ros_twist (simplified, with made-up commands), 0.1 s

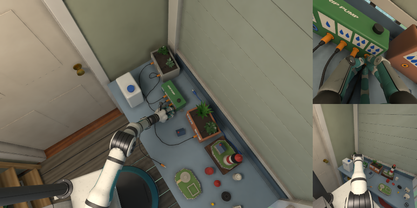R 607 491 36, 80 26 -54, 4 -92 -38, 7, tips 0 -11 146, 11 -3 146, 6 9 146, -7 10 146, -12 -4 146. Base. Camera 418 92 1474, 7 32 -95, 95 -32 -4

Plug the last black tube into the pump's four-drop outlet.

twist: {linear: {x: 0.016, y: 0.006, z: 0.016}, angular: {x: -0.04, y: 0.13, z: -0.02}}
gripper: {position: 0.014}
thumb: {thumb_x: 0.000, thumb_y: 0.000, thumb_z: 0.000}
index: {index_x: 0.000, index_y: 0.000, index_z: 0.000}
middle: {middle_x: 0.000, middle_y: 0.000, middle_z: 0.000}
ring: {ring_x: 0.000, ring_y: 0.000, ring_z: 0.000}
little: {little_x: 0.000, little_y: 0.000, little_z: 0.000}
cmd_vel: {linear: {x: 0.000, y: 0.000}, angular: {z: 0.00}}
